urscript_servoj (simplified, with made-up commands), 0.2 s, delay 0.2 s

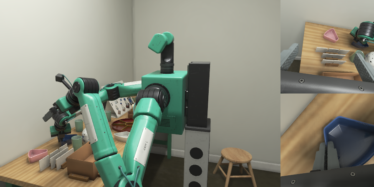R joints 84 -16 -105 51 -117 89 115, 686 133 31, 40 -37 -84, -67 -74 0, 3. L joints -4 56 53 139 -98 92 21, 415 445 317, 80 -20 -56, -15 -98 13, 110. Torso joints 582. Base. Camera -166 1120 559, 31 -93 -20, -95 -32 -1
right: servoj([1.4611, -0.2872, -1.8318, 0.8920, -2.0500, 1.5489, 1.9984])
right: rq_move(248)
left: servoj([-0.0753, 0.9698, 0.9237, 2.4320, -1.7165, 1.5996, 0.3687])
left: rq_move(0)
set_torso([0.582])
set_base([0.000, 0.000, 0.0000])

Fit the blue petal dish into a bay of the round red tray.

right: servoj([1.4899, -0.2728, -1.8169, 0.9255, -2.0379, 1.5681, 1.9922])
right: rq_move(255)
left: servoj([-0.0752, 0.9696, 0.9246, 2.4329, -1.7160, 1.6002, 0.3692])
set_base([0.000, 0.000, 0.0002])
